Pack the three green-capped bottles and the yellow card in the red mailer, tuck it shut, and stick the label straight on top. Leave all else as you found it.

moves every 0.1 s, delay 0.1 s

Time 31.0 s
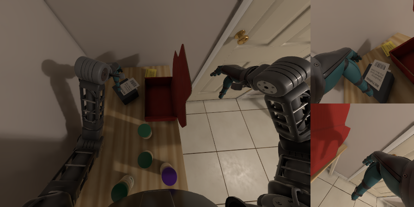C567 R572600316501600501494499600096t515488623i521606624m504606625r487607622e630603242 L454614334500600500507500400096t515512623i521394624m504394625r487393622e426629252

hold
R500499500 L500499500
R500495500e500495500 L500495500e500495500
R500490500e500490500 L500490500e500490500
R500485500e500485500 L500485500e500485499
R500482500e500481500 L500482500e500481500
R500477500e500478501 L500477500e500478501
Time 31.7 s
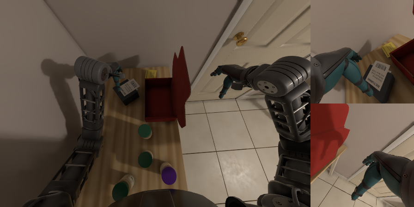C568 R571602315501600501494499600096t515488623i521606624m504606625r487607622e629604240 L452616332500600500507500400096t515512623i521394624m504394625r487393622e425631250

R500473500e499476503 L500473500e501475503
R500473500e499476503 L500473500e501475503
R500476500e500477501 L500476500e500477501
R500479500e500478500 L500479500e500478500
R500479500e500478500 L500479500e500478500
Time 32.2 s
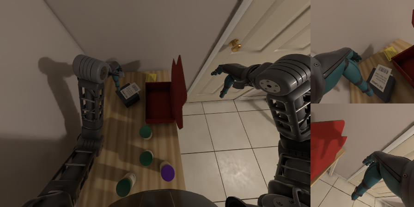C568 R570598313501600501494499600096t515488623i521606624m504606625r487607622e628601239 L452612330500600500507500400096t515512623i521394624m504394625r487393622e424628250

R500478500e500478500 L500477500e500478500
R500478500e500478500 L500478500e500478500
R500477500e500478500 L500478500e500478500
R500478500e500478500 L500479500e500478499
R500478500e500477500 L500477500e500477500
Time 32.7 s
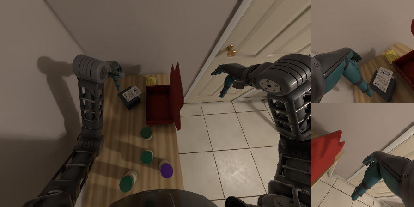C568 R574593315501600501494499600096t515488623i521606624m504606625r487607622e631596241 L456607333500600500506500400096t515512623i521394624m504394625r487393622e427622252

R500479500e500478499 L500478500e500478500
R500478500e500478500 L500478500e500478500
R500478500e500478500 L500479500e500478500
R500477500e500478500 L500478500e500478500
R500479500e500478499 L500479500e500478499
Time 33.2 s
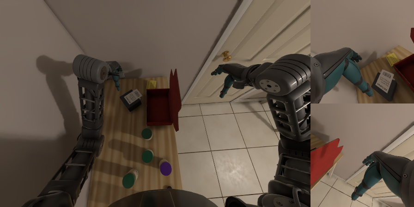C568 R569595314501600501493499600096t515488623i521606624m504606625r487607622e627598240 L451609330500600500507500400096t515512623i521394624m504394625r487393622e423624250

R500477500e500477500 L500477500e500477500
R500477500e500477500 L500477500e500477500
R500477500e500477501 L500476500e500477501
R500479500e500478500 L500479500e500478500
R500479500e500479499 L500479500e500479499
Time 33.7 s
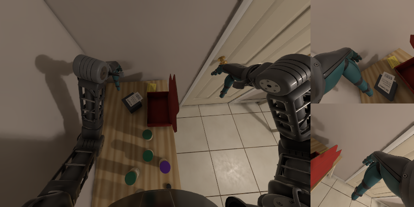C568 R571598315501600501492499600096t515488623i521606624m504606625r487607622e630600242 L452611330500600500509500400096t515512623i521394624m504394625r487393622e426627249

R500478500e500478500 L500478500e500478500
R500478500e500478500 L500478500e500478500
R500479500e500478499 L500479500e500479499
R500482500e500479497 L500483500e499480497
R500487500e501483496 L500487500e499483496
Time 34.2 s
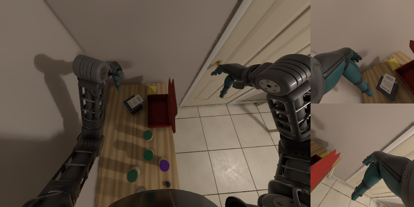C568 R572598313501600501492499600096t515488623i521606624m504606625r487607622e631600240 L454611329500600500508500400096t515512623i521394624m504394625r487393622e427627247

R500493500e500490497 L500492500e499490498
R500497500
hold
hold
hold
hold
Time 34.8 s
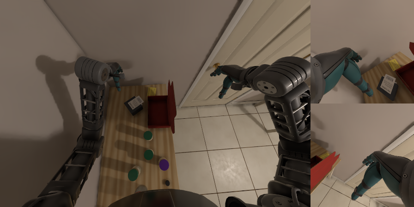C568 R570600315501600501492499600096t515488623i521606624m504606625r487607622e630603241 L452614331500600500508500400096t515512623i521394624m504394625r487393622e425629249

B500499501
B500494508
B500486520
B500476535
B499466548
B498458559
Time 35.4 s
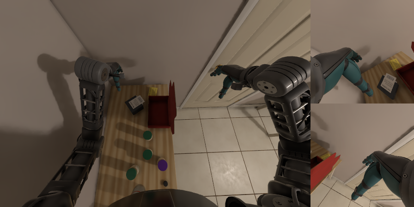C568 R569600318501600501489499599096t515488623i521606624m504606625r487607622e632603248 L451614329500600500512500401096t515512623i521394624m504394625r487393622e428629245

B496451567
B493446574
B489443579
B486441582
B483442582
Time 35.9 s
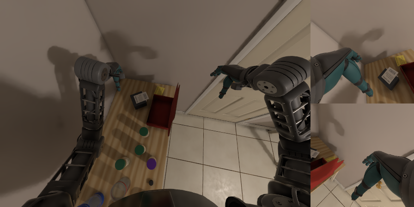C568 R571600319501600501487499599096t515488623i521606624m504606625r487607622e635602252 L452613329500600500513500401096t515512623i521394624m504394625r487393622e431629243

B480445580
B479450575
B479456568
B479464559
B482472548
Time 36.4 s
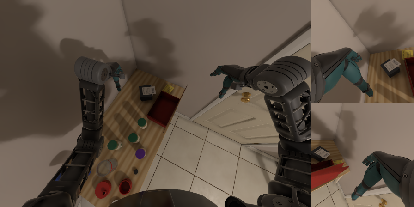C568 R570600318501600501489499599096t515488623i521606624m504606625r487607622e632603247 L451614329500600500512500401096t515512623i521394624m504394625r487393622e428630244

B486479536
B491487522
B496495510
hold
hold
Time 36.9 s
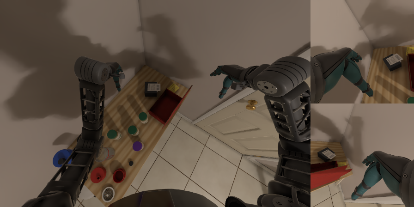C568 R572602316501600501492499600096t515488623i521606624m504606625r487607622e631604242 L453615331500600500509500400096t515512623i521394624m504394625r487393622e426631250

hold
hold
hold
L502507499501501497500i500501500m500501500r500501500e493504493
L504516498503501492500i500501500m500501500r500503500e487509483
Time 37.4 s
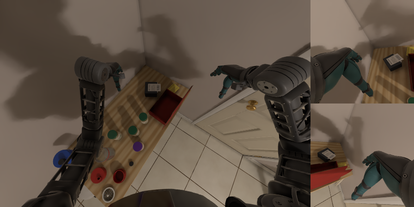C568 R572602316501600501492499600096t515488623i521606624m504606625r487607622e631604242 L454616331501600501508500400096t515512623i521395624m504394625r487393622e426631249

L506530494505502486500t500493502i500504501m500503500e489520466
L508542492507504481500t500496501m500505500r500504500e498528450
L510555488507506477500t500496501i500503501
L509562485507507475500t500495501i500508501r500505500
L507565482506509475500t500497500i500503500m500503500
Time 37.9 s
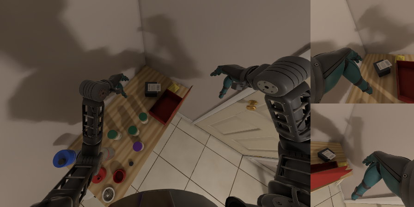C568 R572601316501600501492499600096t515488623i521606624m504606625r487607622e631604242 L459638327534594509502509400092t515507625i521400626m504399625r488399622e425644223

L505566480505510476500t500493501i500503500r500504500
L503565479502511478500t500498499m500504500
L502565477499512480500t500494501i500504501m500502500r500502500
L502564476495512483500t500501499i500501500m500502500e497500482
L503562475492512485500t500495500i500504500m500502500e500500493
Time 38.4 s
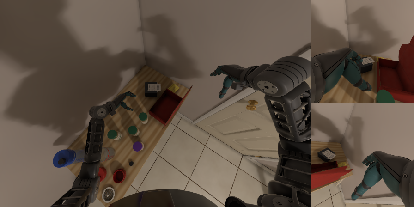C568 R572602316501600501492499600096t515488623i521606624m504606625r487607622e631604242 L462671315566575501487512402080t515500625i521405626m504403625r488403622e423646202

L505555477491512489500t500503499i500497499m500501500e501500502
L504547481491510492500i500499500
L504534487492507496500
L504523491494505498500
L502511496
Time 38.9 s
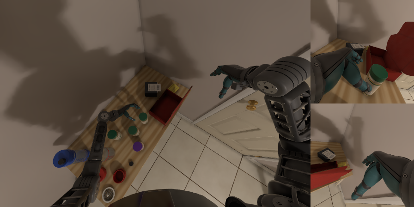C568 R572602316501600501492499600096t515488623i521606624m504606625r487607622e631604242 L465692306574564480473501404083t515502624i521404626m504404625r488403622e424646204

hold
L500500500
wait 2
L502502499
L506504498t500499500m500501500r500501500
L511508496499500500500
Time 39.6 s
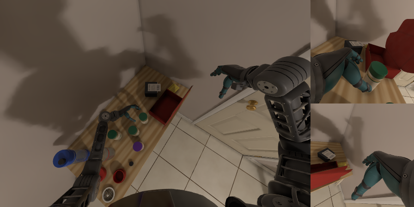C568 R572602316501600501492499600096t515488623i521606624m504606625r487607622e631604242 L466694305574564479472501404083t515502624i521404626m504404625r488403622e424646204

L515511496i500499499
L518514495i500501499e503501497
L520515494t500499500i500499500r500501500e499500497
L518514493i500501500m500501500e500500497
L517513494e504500498
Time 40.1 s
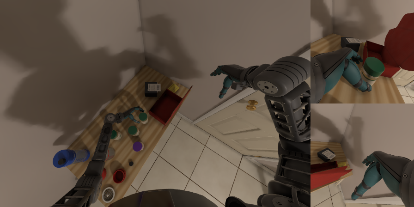C568 R572601316501600501492499600096t515488623i521606624m504606625r487607622e631604242 L474700303574564478472500404081t515501624i521404625m504405625r488405621e425647203

L514510496e503500499
L509506497e499500499
L503503499e498500499
Lt500501500e499500499
hold
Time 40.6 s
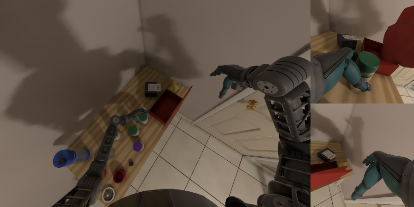C568 R572602316501600501492499600096t515488623i521606624m504606625r487607622e631604242 L479703301574564479472500404080t515500624i521406625m504406625r488405621e426647203

Lt500493500i500507500m500506500r500506500
Lt500487500i500513500m500512500r500512500
Li500512500m500512500r500512500
Lt500498500i500501500m500503500r500507500
Lt500494500i500503500m500501500r500506500
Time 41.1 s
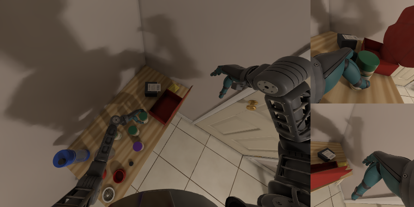C568 R572601316501600501492499600096t515488623i521606624m504606625r487607622e631604242 L479703301574564479472500404059t515491624i521417625m504416625r488417621e426647203

Lt500486499i500507500m500503500
Lt501477497i500513499m500506499
Lm500506499r500503500
Lt501478497i499513499m500508499r500504500
hold
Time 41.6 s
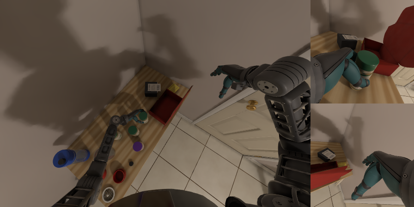C568 R572601316501600501492499600096t515488623i521606624m504606625r487607622e631604242 L479703301574564479472500404055t516488624i521419625m504417625r487420622e426647203

Lm500508499
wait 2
R495500503500499500500m500499500r500499500 L500496500500500501500
R488499506500498499500m500499500r500498500 L499490499
R478498511499496498500t500506502i500497501m500498500r500498500 L497483499504499504500
R469498515499494497500t500504501i500496501m500495500r500496500 L494480499508499508500t500477497r501504499
